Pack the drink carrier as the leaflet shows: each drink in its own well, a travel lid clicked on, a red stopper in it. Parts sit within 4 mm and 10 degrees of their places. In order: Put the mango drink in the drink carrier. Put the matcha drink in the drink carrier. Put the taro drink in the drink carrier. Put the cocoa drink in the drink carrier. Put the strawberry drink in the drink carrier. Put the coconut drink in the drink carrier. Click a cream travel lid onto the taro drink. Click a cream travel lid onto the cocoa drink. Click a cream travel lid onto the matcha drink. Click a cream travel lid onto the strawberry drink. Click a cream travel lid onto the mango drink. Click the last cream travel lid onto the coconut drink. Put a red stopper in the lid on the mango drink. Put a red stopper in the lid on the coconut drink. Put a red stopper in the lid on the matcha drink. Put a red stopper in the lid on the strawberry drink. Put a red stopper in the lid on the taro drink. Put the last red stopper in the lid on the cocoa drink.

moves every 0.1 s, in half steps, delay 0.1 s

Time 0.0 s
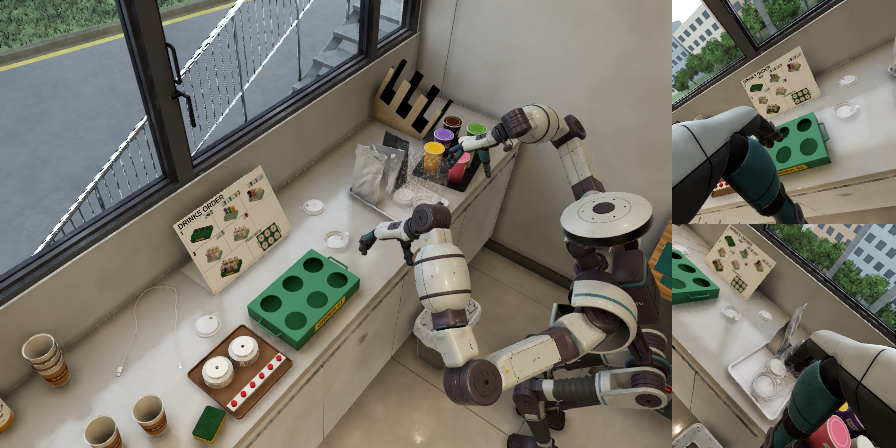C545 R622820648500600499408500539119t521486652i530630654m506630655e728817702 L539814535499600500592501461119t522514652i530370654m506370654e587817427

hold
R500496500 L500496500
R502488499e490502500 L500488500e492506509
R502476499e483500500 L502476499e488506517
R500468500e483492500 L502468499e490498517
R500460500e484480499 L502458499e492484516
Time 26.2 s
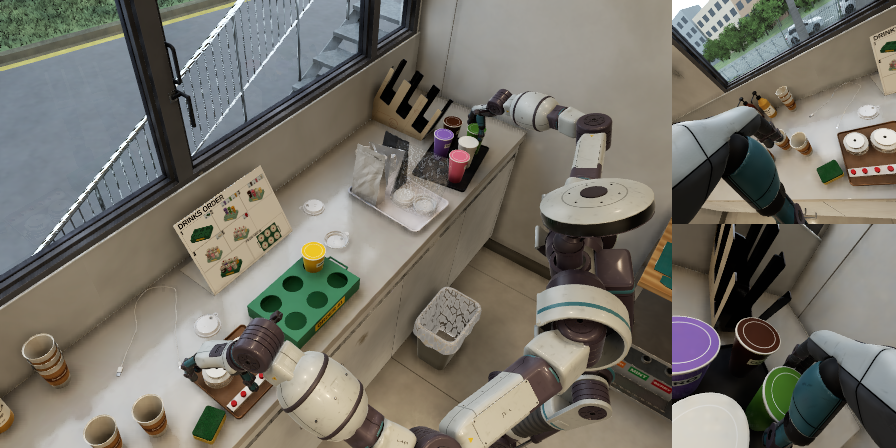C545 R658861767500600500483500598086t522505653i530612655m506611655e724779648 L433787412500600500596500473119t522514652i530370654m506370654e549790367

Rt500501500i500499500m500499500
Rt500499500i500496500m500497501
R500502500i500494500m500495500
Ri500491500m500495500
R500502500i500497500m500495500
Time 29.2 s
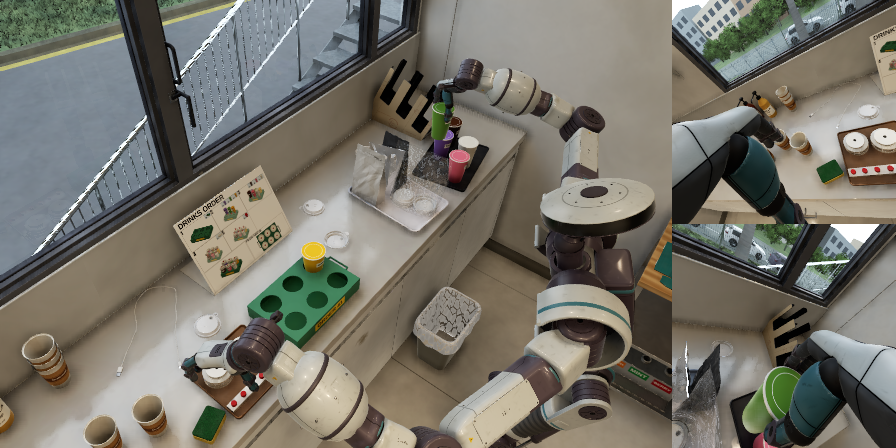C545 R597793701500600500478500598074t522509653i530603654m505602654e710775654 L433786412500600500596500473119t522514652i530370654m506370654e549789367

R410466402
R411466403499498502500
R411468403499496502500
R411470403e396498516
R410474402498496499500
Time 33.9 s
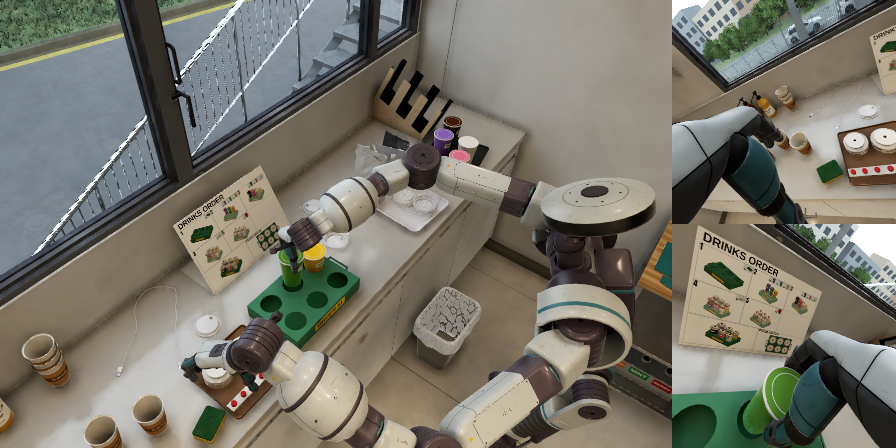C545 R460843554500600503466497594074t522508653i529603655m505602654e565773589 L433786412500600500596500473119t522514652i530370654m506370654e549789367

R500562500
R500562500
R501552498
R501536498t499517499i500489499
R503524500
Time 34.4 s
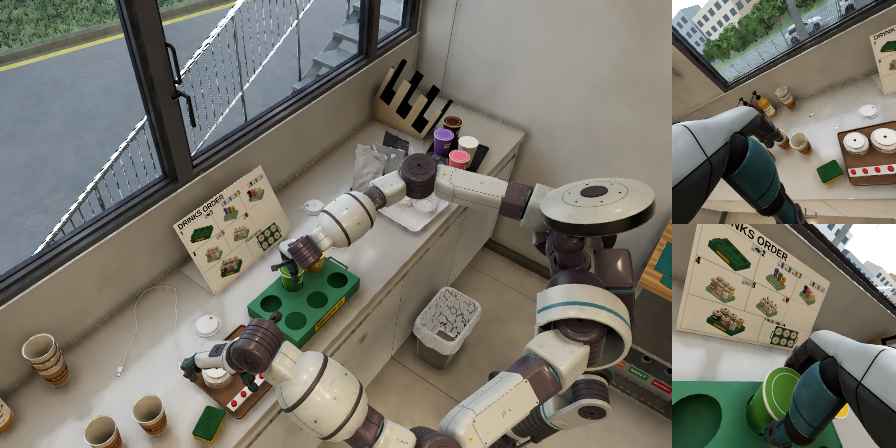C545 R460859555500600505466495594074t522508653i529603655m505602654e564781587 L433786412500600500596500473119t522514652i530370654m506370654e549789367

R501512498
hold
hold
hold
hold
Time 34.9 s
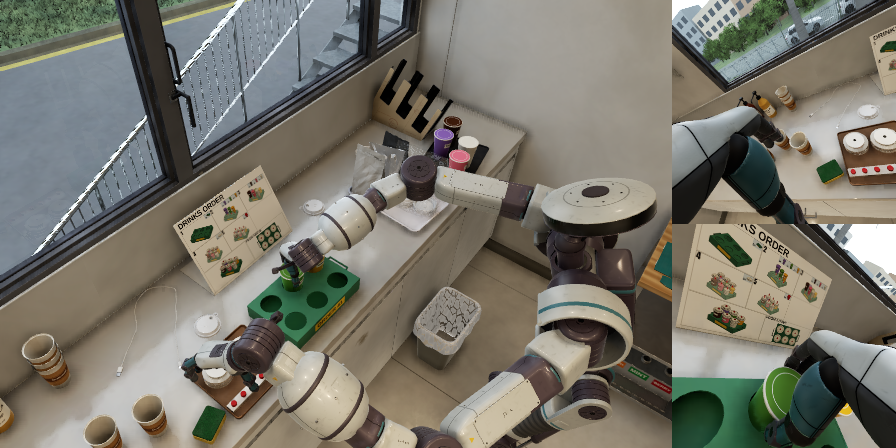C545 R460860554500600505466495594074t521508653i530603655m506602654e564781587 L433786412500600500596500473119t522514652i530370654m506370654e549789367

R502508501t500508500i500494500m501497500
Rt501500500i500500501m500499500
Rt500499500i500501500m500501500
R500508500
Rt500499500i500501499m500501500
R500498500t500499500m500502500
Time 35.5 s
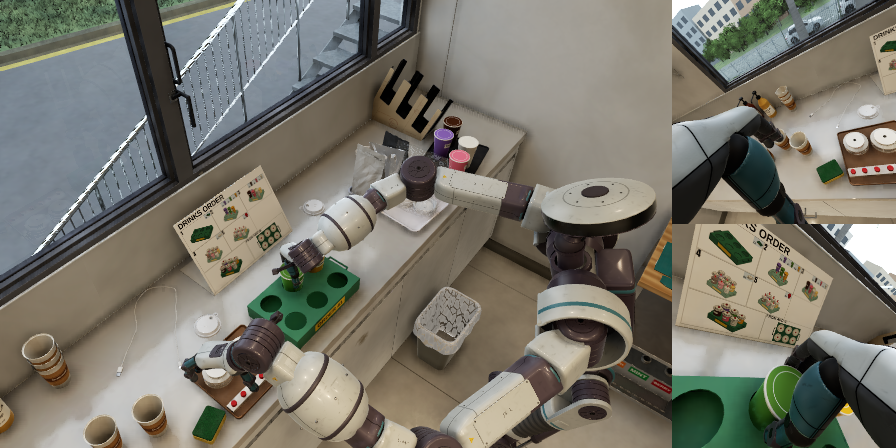C545 R460861554500600505466495594077t521507653i530604655m506603655e564782587 L433786412500600500596500473119t522514652i530370654m506370654e549789367

R500484500t500495500i500505500m500505500
R500466500t500493500i500509500m500510500
R502442501t500491500i500511500m500512500
R505426507t500491500i500511500m500512500
R516416524501500498500t500490500i500511500m500511500
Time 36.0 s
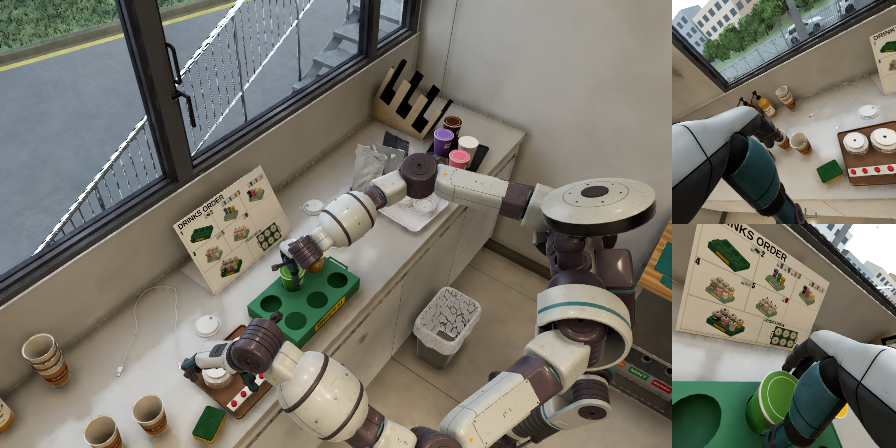C545 R460852555500600505466495594097t521498653i530615655m506615655e565776589 L433786412500600500596500473119t522514652i530370654m506370654e549789367

R532422542t500492500i500509500m500509500
R554436570501498496500t500497500
R568452590499498494500
R576460602499500494500
R576460602499500494500
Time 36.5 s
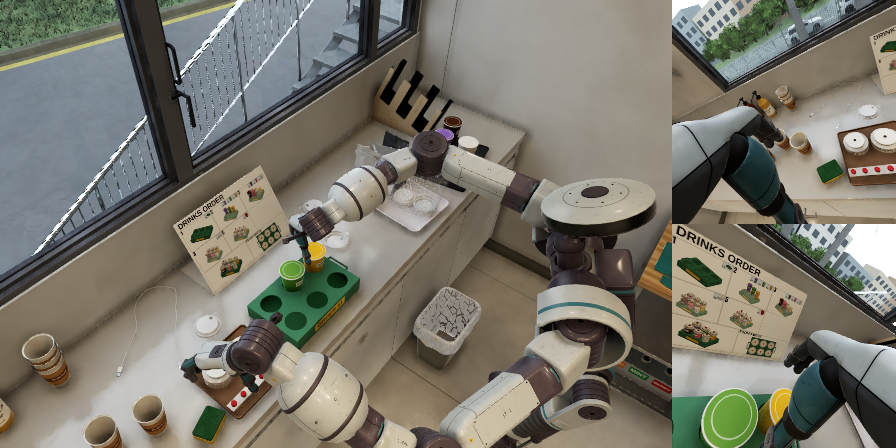C545 R473835571502600506465495594116t521489653i530626655m506626655e577765609 L433786412500600500596500473119t522514652i530370654m506370654e549789367

R576462602501500493500
R578462601
R578462601502498494500
R576460602501498493500
R576460602
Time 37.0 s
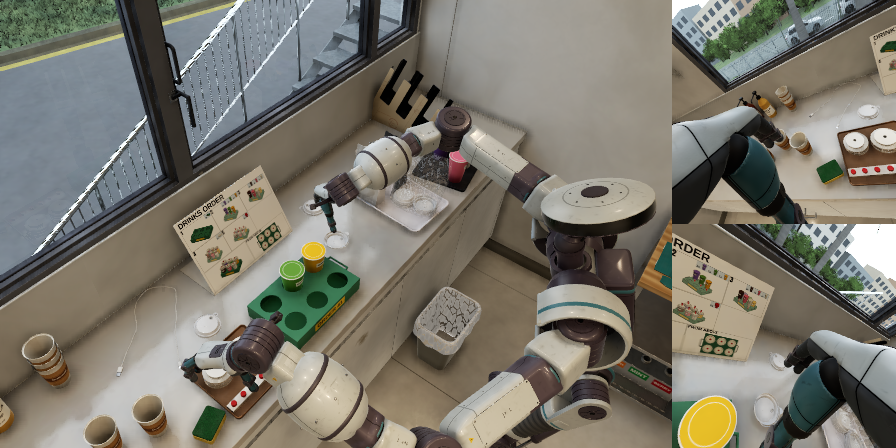C545 R494825598506600507464495593116t521490653i530626655m506626655e600759632 L433786412500600500596500473119t522514652i530370654m506370654e549789367

R576460602499500494500e596478563
R576462602502500494500
R576462599502500494500
R576464599501500496500
R578468603501500496500
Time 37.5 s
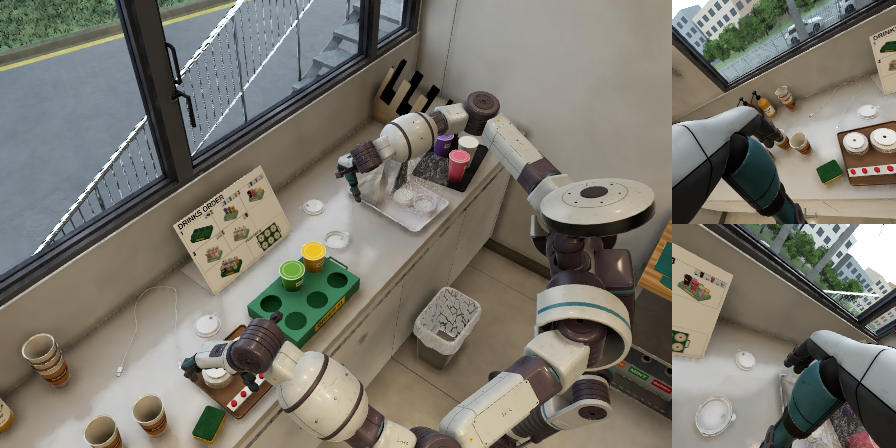C545 R514814625509599508463496593116t521490653i530626655m506626655e626757647 L433786412500600500596500473119t522514652i530370654m506370654e549789367

R580474605501500496500
R578476603502500494500
R578480603501498493500e598508529
R578484603
R580490605501500496500
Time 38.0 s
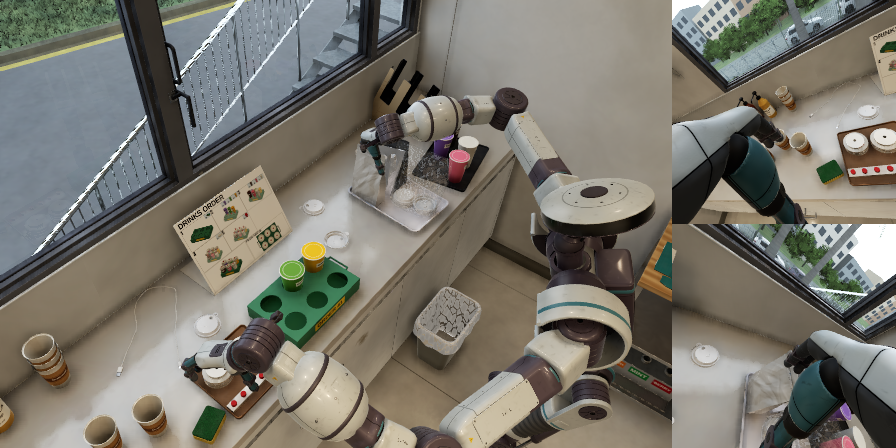C545 R536808653514599508462497592116t521490653i530626655m506626655e652760656 L433786412500600500596500473119t522514652i530370654m506370654e549789367

R581496606502500494500
R581500606
R580504605501500496500
R580506605501500496500
R578508603501498496500
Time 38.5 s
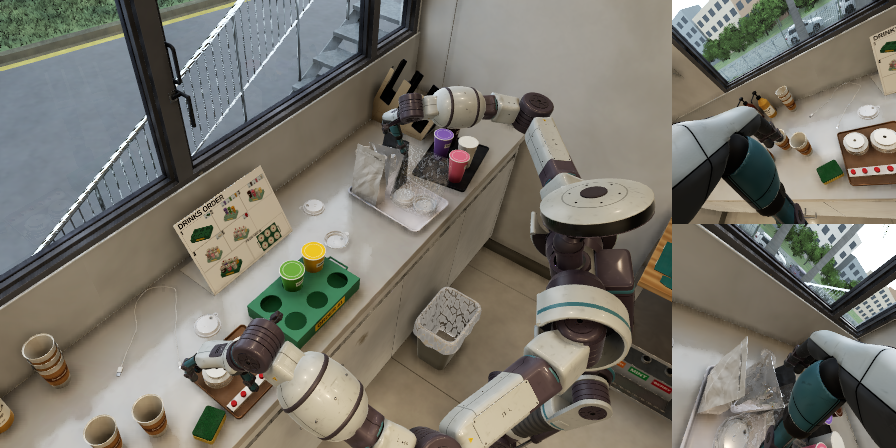C545 R558807681517598509462499592116t521490653i530626655m506626655e675769659 L433786412500600500596500473119t522514652i530370654m506370654e549789367

R580512605504498495500
R581518603504500495500
R579524602501500496500
R578530601501500496500
R576540599504500495500
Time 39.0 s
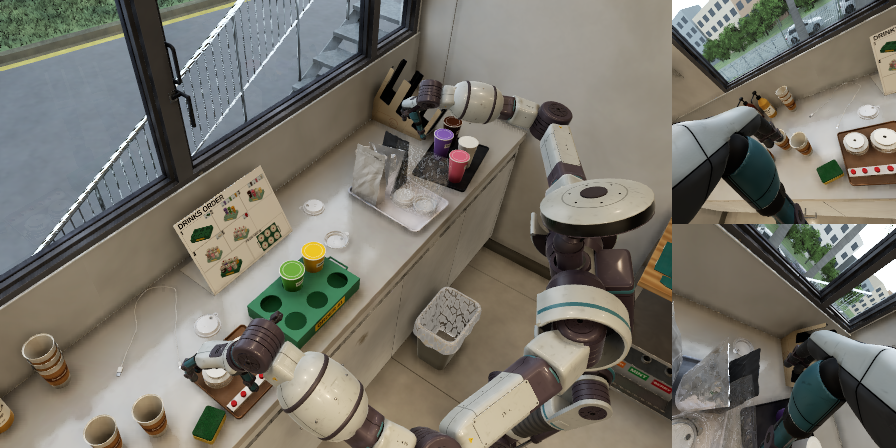C545 R579812708521597510461500592116t521490653i530626655m506626655e692776658 L433786412500600500596500473119t522514652i530370654m506370654e549789367

R573550597504498495500
R570560594501498496500
R568568590501500496500
R566574586503500497500
R563578583503498497500
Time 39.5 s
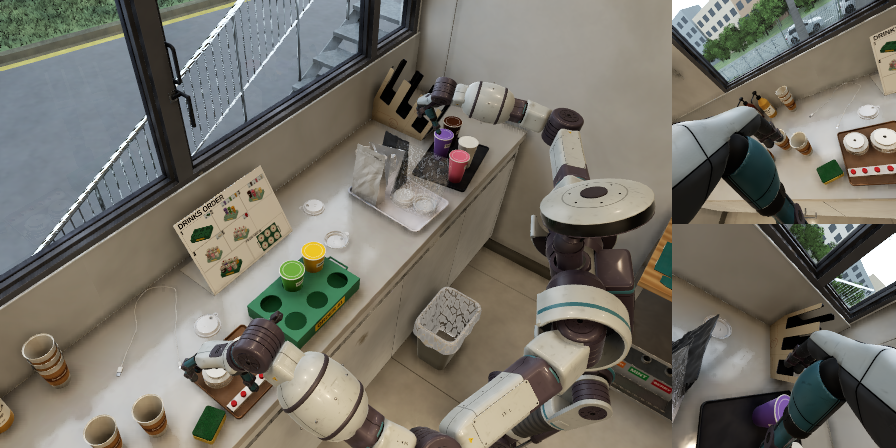C545 R599827734526596511460501592116t521490653i530626655m506626655e701781656 L433786412500600500596500473119t522514652i530370654m506370654e549789367

R560582578503498497500e515514494
R555580571e507512495
R542564556503500500500e501508498
R527540540503500500500e498500499
R513522519e496500499
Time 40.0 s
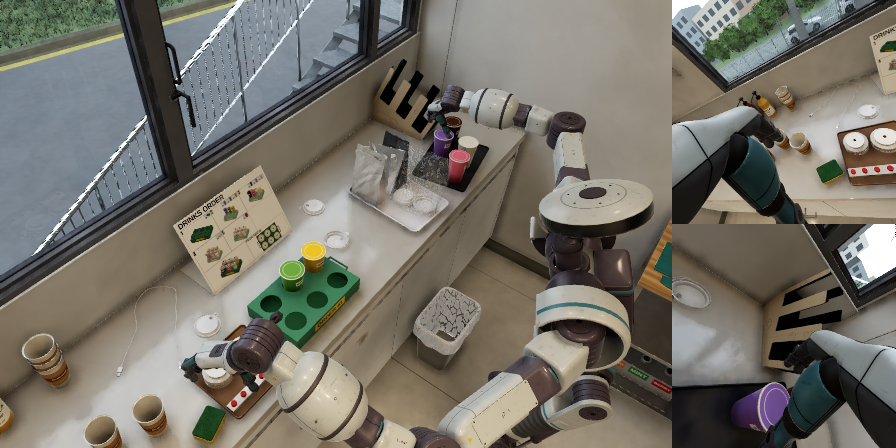C545 R613846752528595512460501592116t521490653i530626655m506626655e703783656 L433786412500600500596500473119t522514652i530370654m506370654e549789367

Re500502500
hold
hold
hold
hold
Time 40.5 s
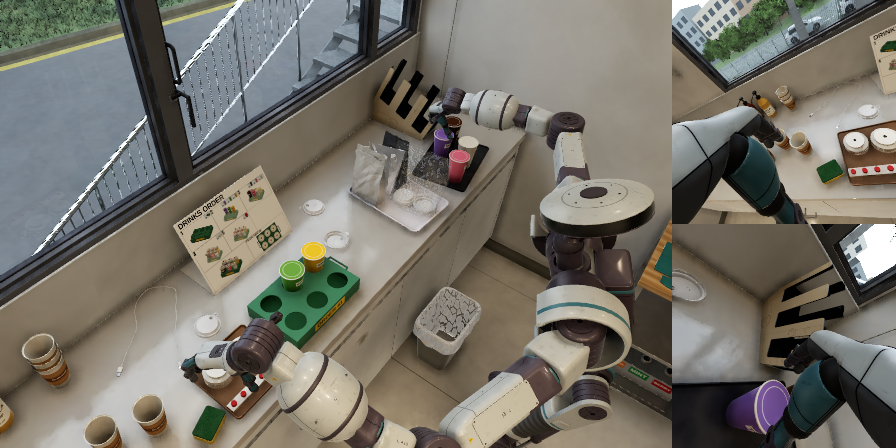C545 R614848753528595512459500591116t521490653i530626655m506626655e703783656 L433786412500600500596500473119t522514652i530370654m506370654e549789367

R500502500
hold
hold
R498500499
hold
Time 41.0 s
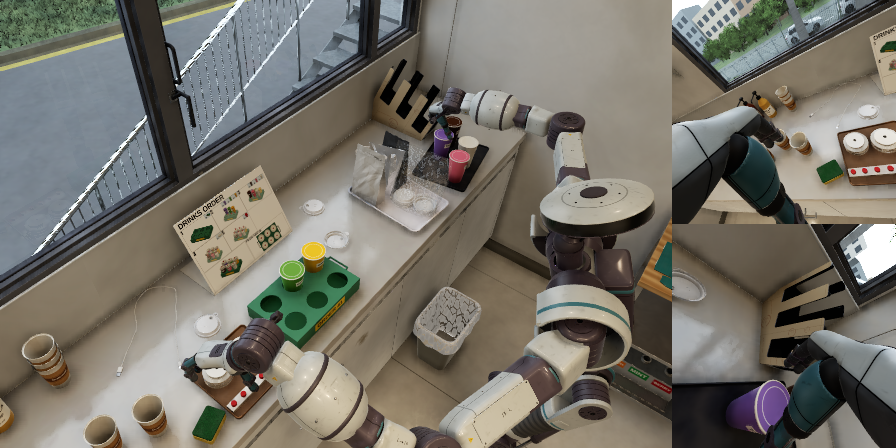C545 R614848754528595513459500591116t521490653i530626655m506626655e703783656 L433786412500600500596500473119t522514652i530370654m506370654e549789367

hold
R504516501t500504500i500496500m500497500
R509534502t500507500i500493500m500494500
R513548506t500510500i500491500m500491500
R515552507t500510500i500490500m500490500
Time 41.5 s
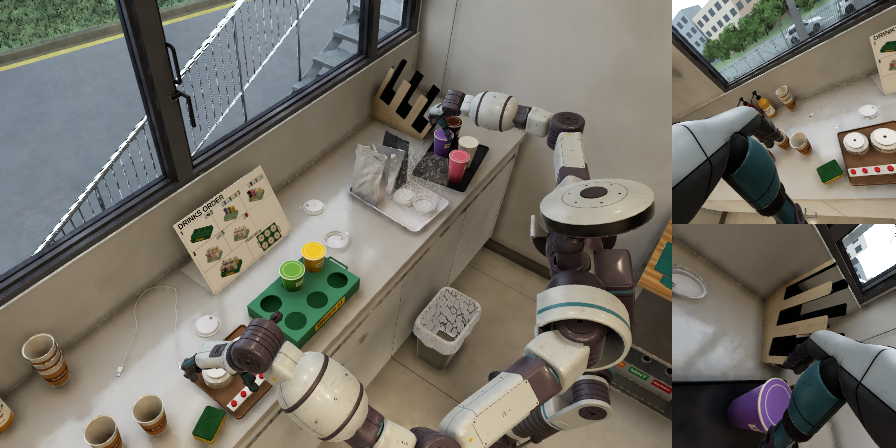C545 R615853754528595513459500591105t522496653i530620655m506622655e703783656 L433786412500600500596500473119t522514652i530370654m506370654e549789367

R513550506t500505500i500496500m500490500
R512540505t500505500i500496500m500495500
R509522502t500502500i500499500m500501500
Rt500506500i500496500m500500499
Rt500501500i500499500m500498500
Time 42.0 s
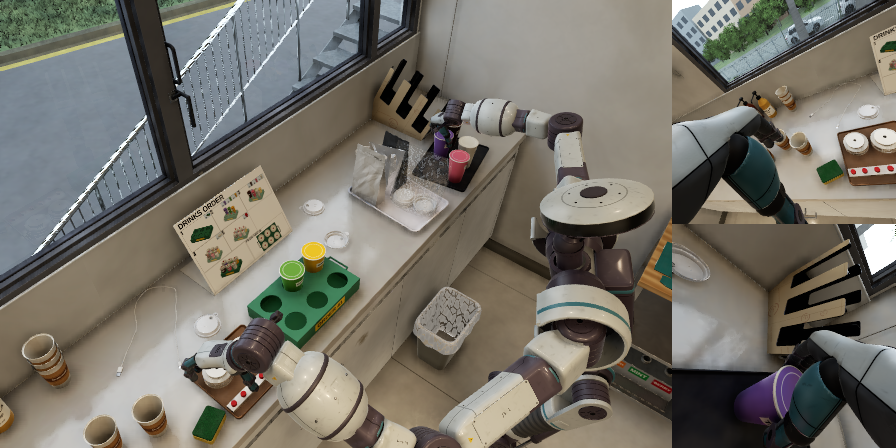C545 R618862755528595513460500591088t522504653i530612655m506613655e703783656 L433786412500600500596500473119t522514652i530370654m506370654e549789367

Rt500501500m500499500
Rt500507500i500496500m500497500
R499502502t500503500i500497500m500497500
Rt500504500i500495500m500494500
Rt500499500i500496500m500495500
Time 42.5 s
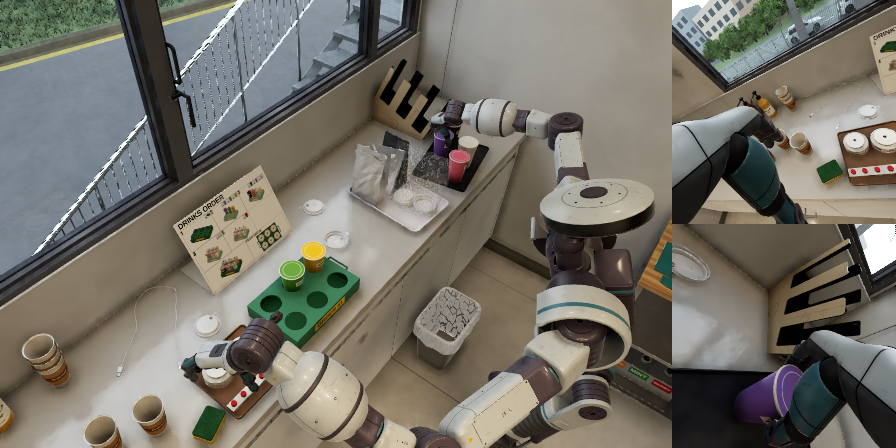C545 R618862755528595513460500591078t522509653i530607655m506608654e703783656 L433786412500600500596500473119t522514652i530370654m506370654e549789367

Ri500496500m500495500
Rt500501500i500500499m500499500
R500498500t500508500i500497500m500499500
R501478498t500515500i500493500m500497500
R500452497t501518499i500490500m500495499
R494420492t500516499m500494499
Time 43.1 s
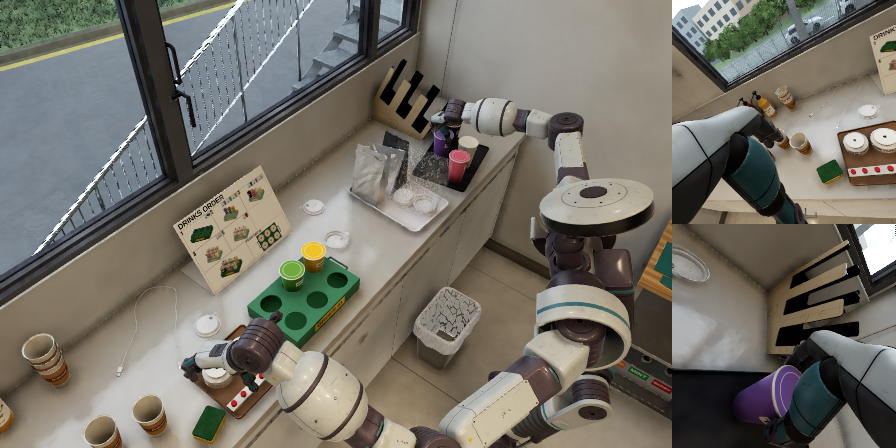C545 R618859755528595512460500591074t522511653i530605655m506606655e704783656 L433786413500600500596500473119t522514652i530370654m506370654e549789367

R484394482500498500500t500517499i499488500m500492499
R471382463500496500500e507502495
R460386448500494500500e501502498
R448394434501494498500e494498501
R442402426500494497500
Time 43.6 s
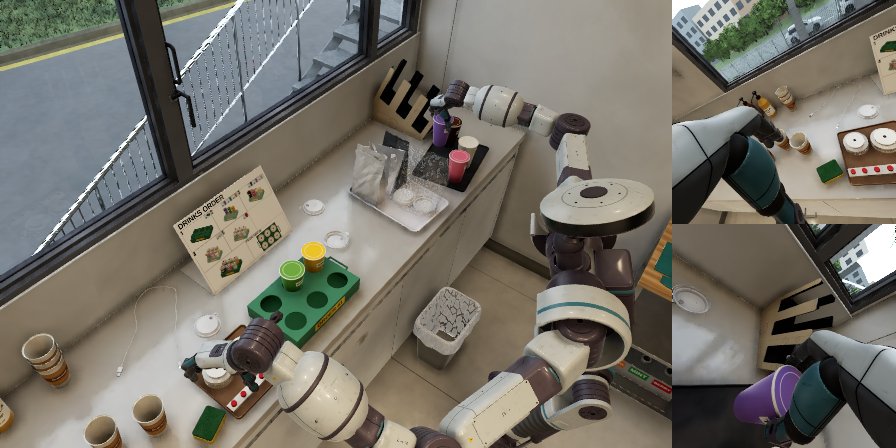C545 R610831745527595514456499590073t522511654i530605655m505605655e706783655 L433786412500600500596500473119t522514652i530370654m506370654e549789367

R437408422498492499500
R437408419498492499500
R437408417498494499500
R434410414498494499500
R429416413500492500500
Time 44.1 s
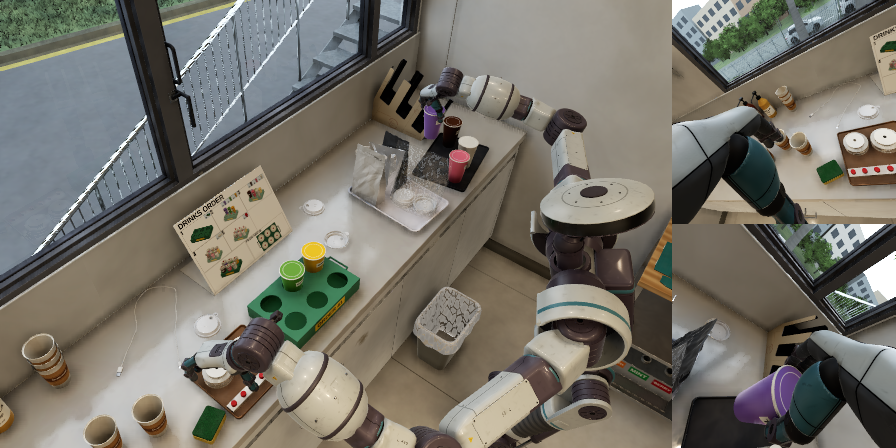C545 R594808724527595515450500587073t522511654i530605655m505605655e700779657 L433786412500600500596500473119t522514652i530370654m506370654e549789367

R429422410500492500500
R429428407498492499500
R426434405498492499500
R423444402498492499500e439458504 Le501500498
R422454399500492500500e438456503
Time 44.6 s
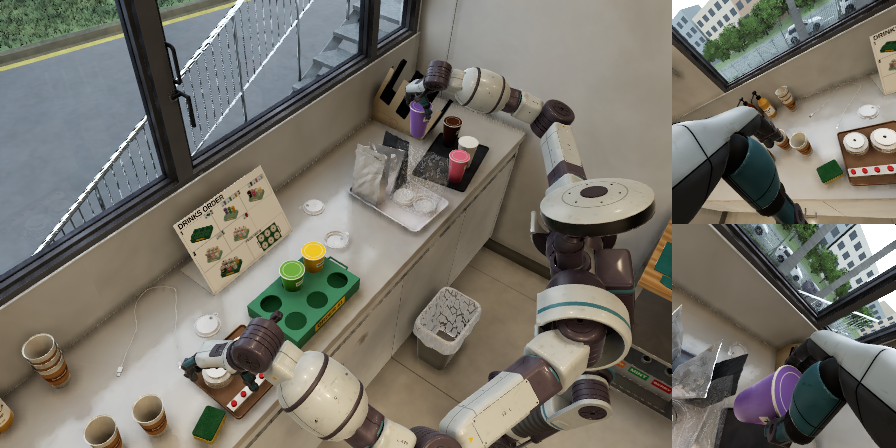C545 R575790700526595517444500583073t522511654i530605655m505605655e686770659 L433786412500600500596500473119t522514652i530370654m506370654e549789367

R422458397500492500500t499517499m501493499e436456499
R420468395498492499500
R418474396498492499500
R418480396500492500500
R419490394500492500500
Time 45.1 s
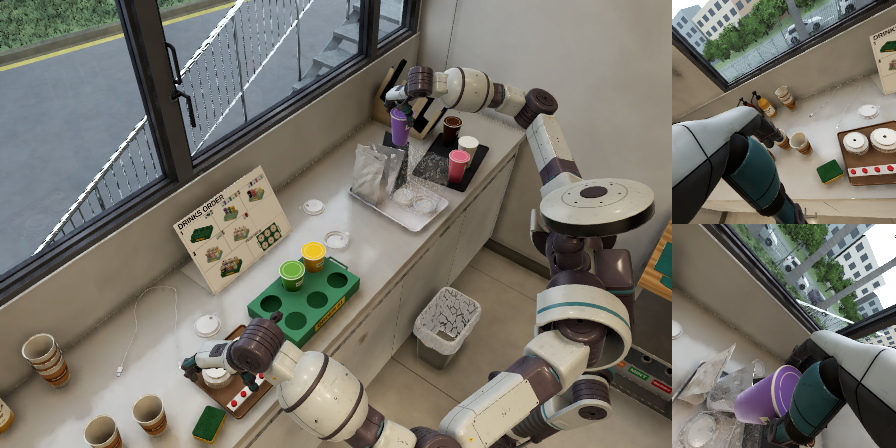C545 R553782672525595519438500578073t522511654i530605655m506605655e666760658 L433786412500600500596500473119t522514652i530370654m506370654e549789367

R419498394500492500500e422462485
R419504394499490502500e420462481
R420508395499490502500
R420518395498492499500
R420518395500494500500
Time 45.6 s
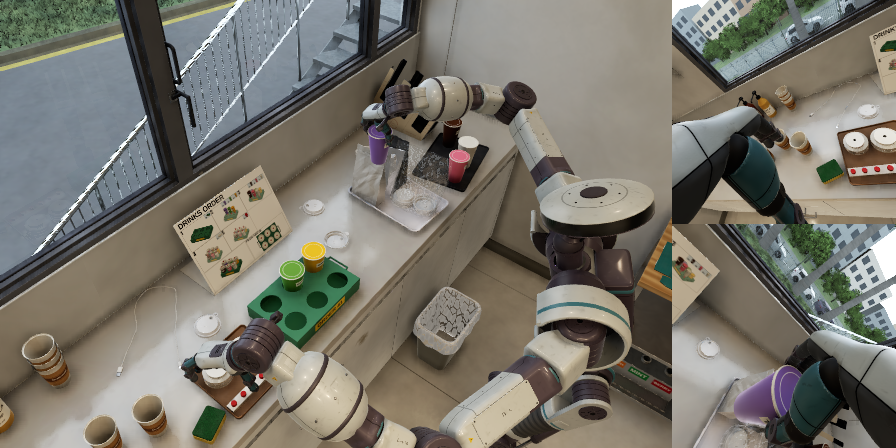C545 R531785644523595521432500573073t522511654i530605655m506605655e644752652 L433786412500600500596500473119t522514652i530370654m506370654e549789367

R420522395499494502500
R422524397499492502500e410482462
R422524397500492500500e409482456
R422524397500492500500e406490451
R422530397499492502500e408494448
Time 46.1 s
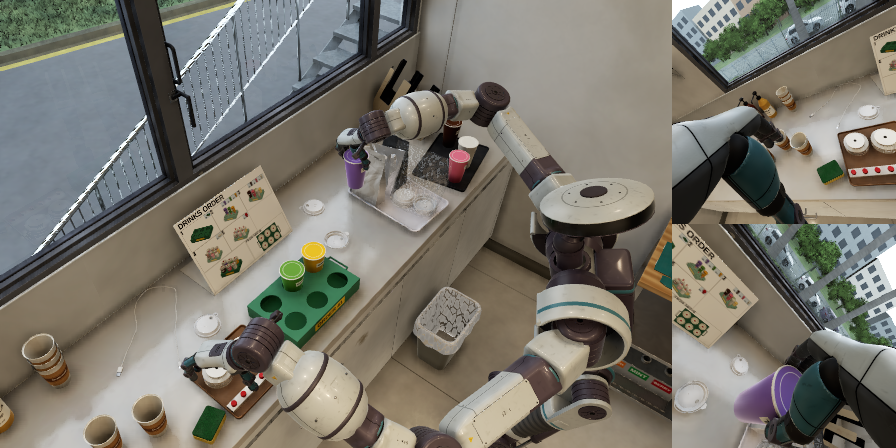C545 R510792617522595522427501569073t522511654i530605655m506605655e618748641 L433786412500600500596500473119t522514652i530370654m506370654e549789367

R419526397500492503500
R422522397500492503500
R425530396500492500500
R422526397500492500500
R419526397499492502500
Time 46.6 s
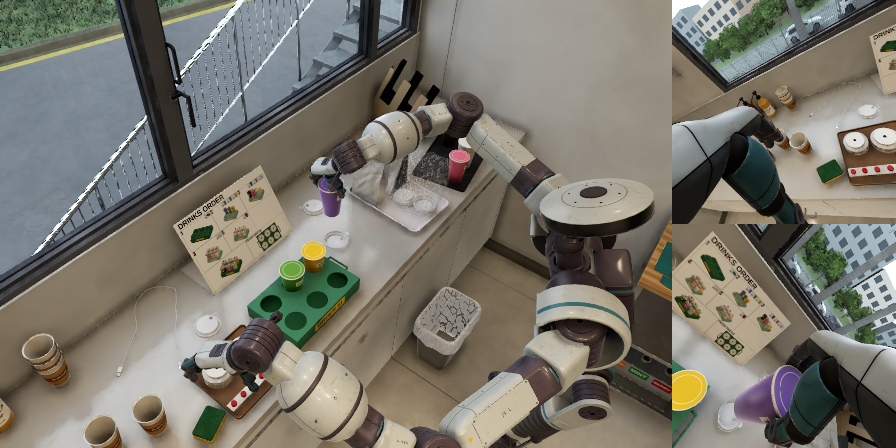C545 R489800589521595524423501564073t522511654i530605655m506605655e594748624 L433786412500600500596500473119t522514652i530370654m506370654e549789367

R422526397500492503500
R424528398500492503500
R422526397500492503500
R422526397500492500500
R422524397500492500500
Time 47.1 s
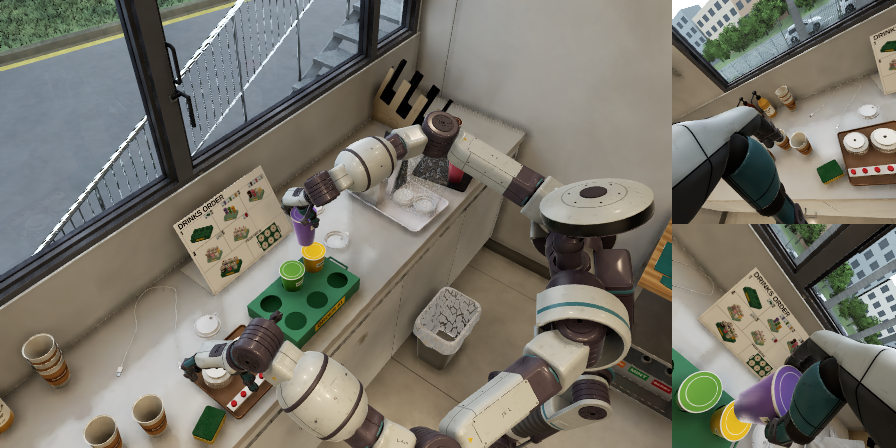C545 R467808562519595525419501558073t522511654i530605655m506605655e573753599 L433786412500600500596500473119t522514652i530370654m506370654e549789367

R422526397500492503500
R422534399500492503500
R427542406500492503500
R440558422500492503500
R455572442500494503500
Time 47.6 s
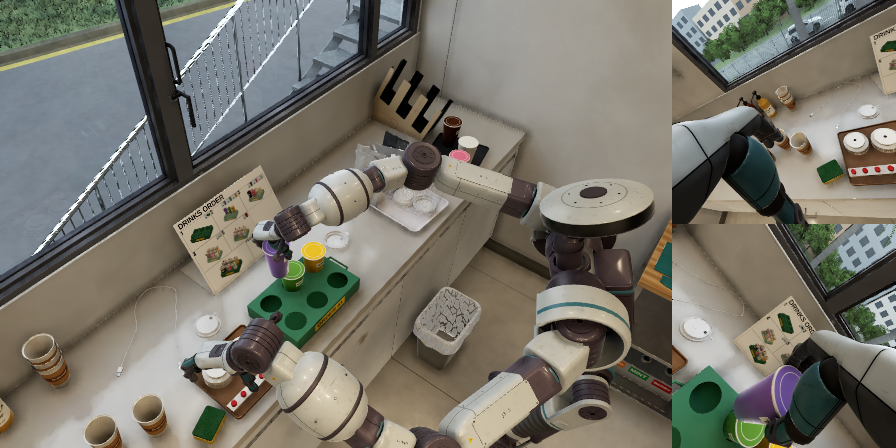C545 R448819536518595526415501553073t522511654i530605655m506605655e559761570 L433786412500600500596500473119t522514652i530370654m506370654e549789367

R471586466
R486590483
R494578498
R499556502
R502528501
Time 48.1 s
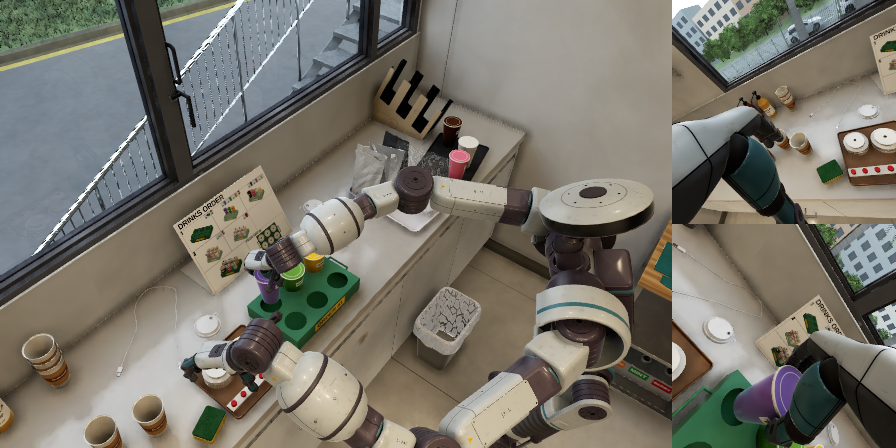C545 R443841531517595526414501552073t522511654i530605655m506605655e556773562 L433786412500600500596500473119t522514652i530370654m506370654e549789367

hold
hold
hold
hold
hold
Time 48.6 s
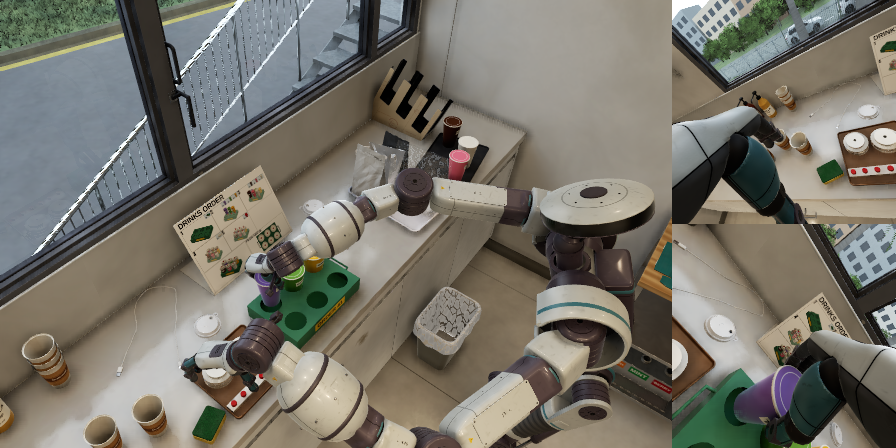C545 R443842531516595526414500551073t522511654i530605655m506605655e556774562 L433786412500600500596500473119t522514652i530370654m506370654e549789367

R499514502504500501500
R497530500506500502500
R498548499506500502500
R499552502504500501500
R500556500e499540492
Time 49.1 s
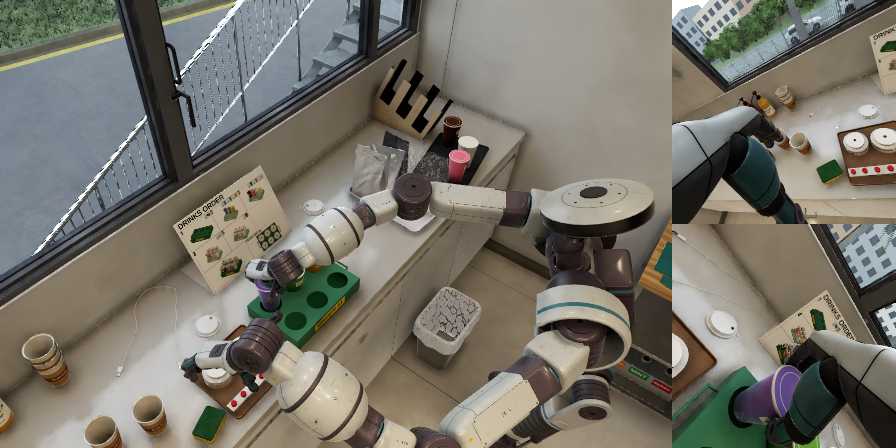C545 R442851532515594530414498552073t522511654i530605655m506605655e555779560 L433786412500600500596500473119t522514652i530370654m506370654e549789367

R501554498e501554496
R501542498e503548500
R500530500e503534500
R500518500e503524500
R501522498e503524500
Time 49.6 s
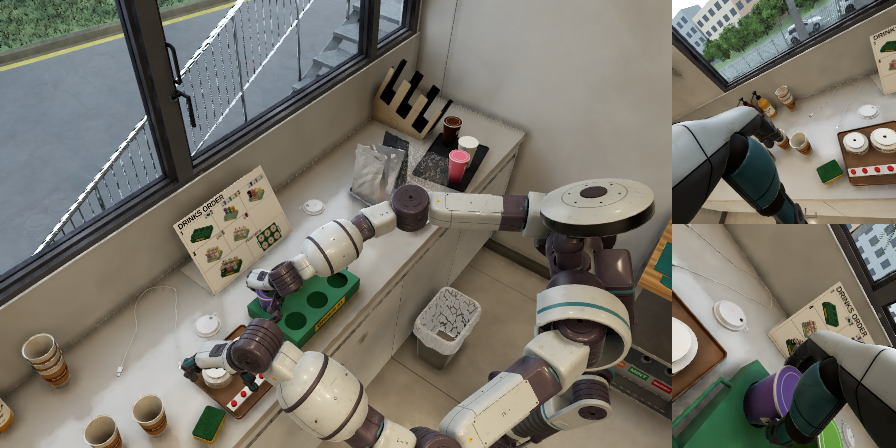C545 R442861532515594530414497552073t520511653i530604655m506605655e556789559 L434786412500600500596500473119t522514652i530370654m506370654e549789367

R501522498
hold
R500508500
hold
R502510501t502512499i500492499m501495499
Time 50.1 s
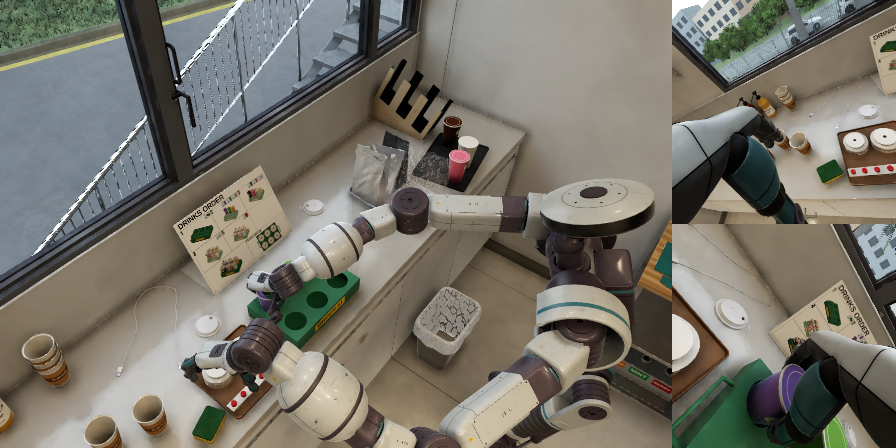C545 R442863532515594530414497552072t519512653i530604655m506605655e556791559 L434786412500600500596500473119t522514652i530370654m506370654e549789367

Rt501504500i500497500m500498500
Rt500499500i500501500m500501500
R501510498
Rt500499500i500501500m500501500
Rt500499500i500501500m500501500
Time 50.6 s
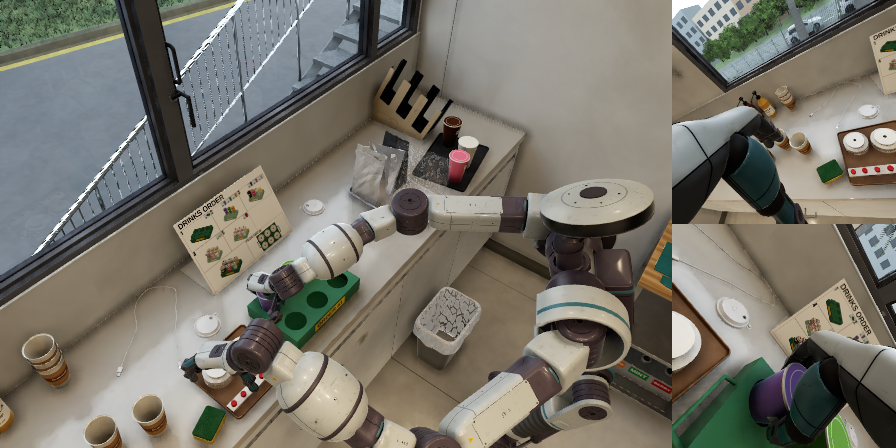C545 R442864532515594530414497551075t519511653i530605655m506606654e556792559 L433787412500600500596500473119t522514652i530370654m506370654e549789367

R500496500t500497500i500503500m500503500
R500484500t500493500i500507500m500506500
R500468500t501490500i500510500m500509500
R502442501t502489500i500511500m500511500
R503422505t502489500i500511500m500511500
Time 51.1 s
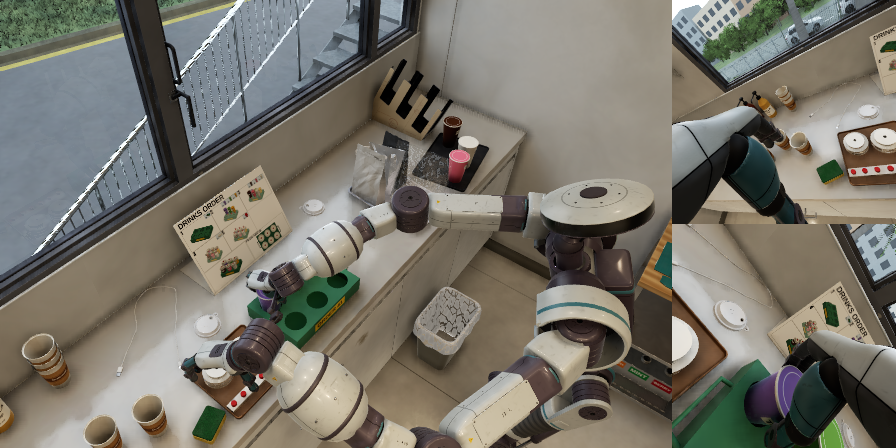C545 R443857532515594530414497551095t520501653i530616655m505616655e556788560 L433786412500600500596500473119t522514652i530370654m506370654e549789367

R514408517500502500500t501489500i500510500m500510500
R529406531500504503500
R549422556498510506500
R569444580496516507500
R583462597496518507500e548482628
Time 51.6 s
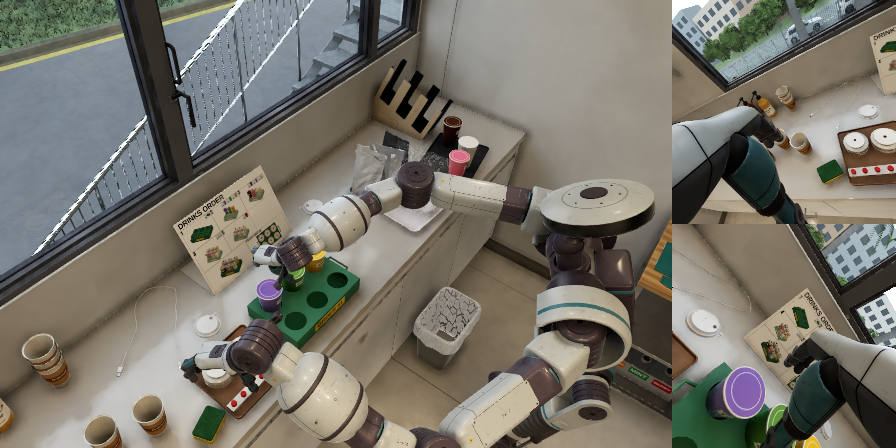C545 R453836542512595529418493557116t521490653i530626655m505626655e561775580 L433786412500600500596500473119t522514652i530370654m506370654e549789367

R589468600496518507500
R591474601495518506500
R592474599496518505500
R592474599498518506500
R591472601498520506500
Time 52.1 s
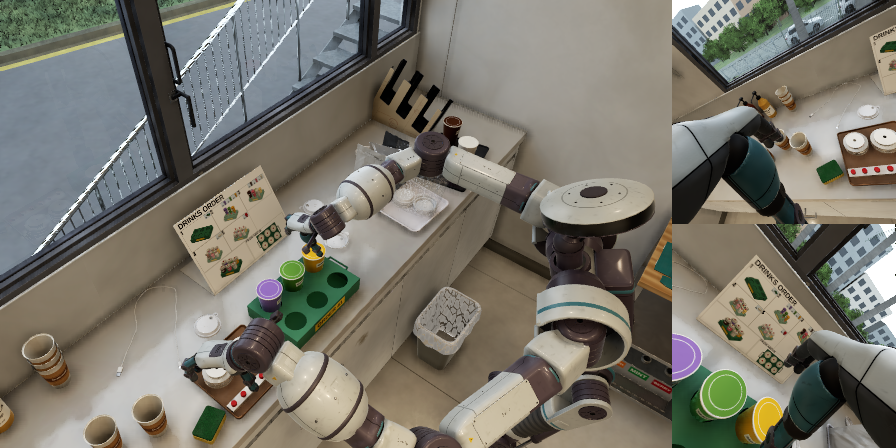C545 R476828568508597524428489569116t521490653i530626655m505626655e578771612 L433786412500600500596500473119t522514652i530370654m506370654e549789367

R589472602498520506500
R591474601496518507500
R591474601496518507500
R591474601495520506500
R591472601498520506500
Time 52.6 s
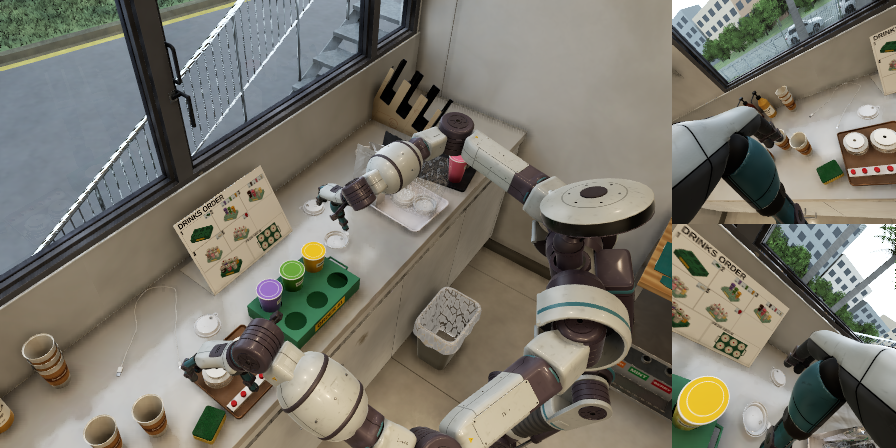C545 R500821595503598520442486580116t521490653i530626655m505626655e603769636 L433786412500600500596500473119t522514652i530370654m506370654e549789367

R592474599498518506500
R591474601496518507500
R592474602496518507500
R591472601498518506500
R590474598498518506500
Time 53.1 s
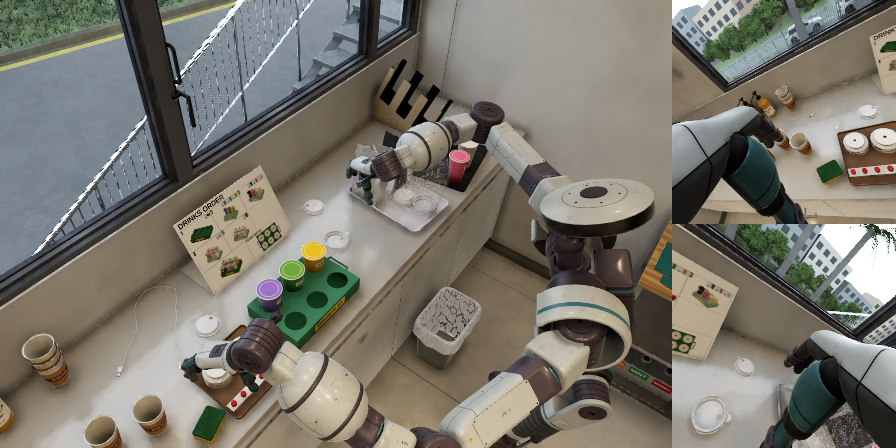C545 R524814621499599517457484589116t521490653i530626655m505626655e632770652 L433786412500600500596500473119t522514652i530370654m506370654e549789367

R590478598496518507500
R589480600498518509500
R591482601498518509500
R591488601496518507500
R591494601496518507500
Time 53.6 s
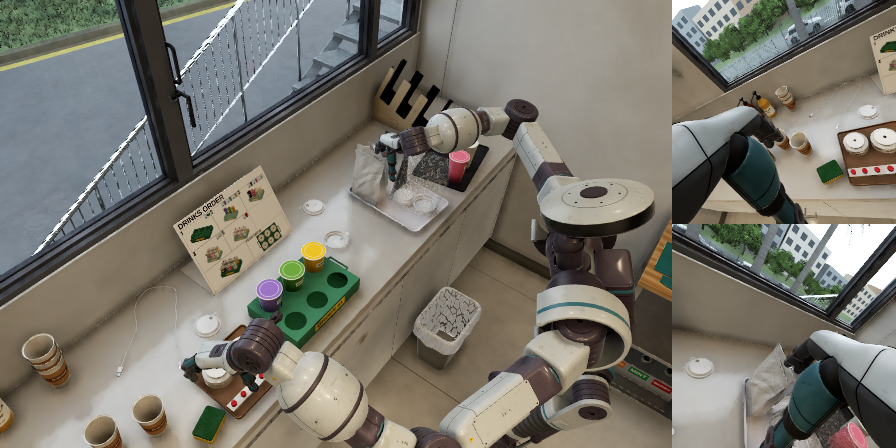C545 R548809647493599515473484595116t521490653i530626655m505626655e664773659 L433786412500600500596500473119t522514652i530370654m506370654e549789367

R589496602498518509500
R589500602498518509500
R589504600498518509500
R589508600498518509500
R589512602498518509500
